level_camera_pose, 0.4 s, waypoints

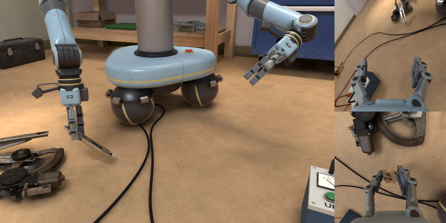R -286 384 709, 0 98 -18, -21 18 96, 37. L 263 227 772, -74 52 -43, -10 56 83, 104. Camera 502, -1 41 91, 100 2 0
R429596427500598482479518596037 L566557443426552457490556583104

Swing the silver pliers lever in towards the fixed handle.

R411608430486599505508496600001
